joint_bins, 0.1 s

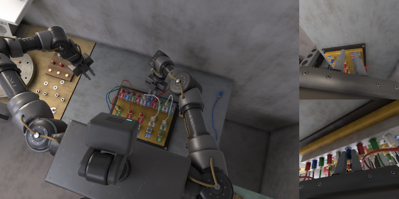R joints 74 -20 -131 38 -62 54 -11, 430 56 90, -58 16 -80, -26 -97 0, 13. L joints 99 61 -125 109 -57 13 21, 414 380 197, -13 -28 -95, 91 -42 0, 21. Torso joints 896. Base. Camera 83 -101 1238, 27 13 -95, 31 -95 -4

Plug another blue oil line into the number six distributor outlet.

127 127 125 126 130 130 128 0 128 128 128 128 128 128 128 49 128 128 128 128
